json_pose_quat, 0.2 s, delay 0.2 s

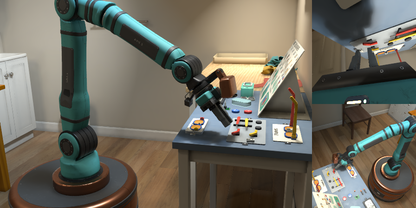R 743 134 55, 63 16 -76, -25 97 0, 22. Camera 1307 -836 432, -65 71 -27, 74 67 -3
{"arm": {"position": [0.743, 0.134, 0.055], "rotation": [0.341, -0.117, 0.932, 0.043], "gripper": 0.022}}

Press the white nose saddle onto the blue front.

{"arm": {"position": [0.830, 0.138, 0.044], "rotation": [0.340, -0.233, 0.907, 0.087]}}
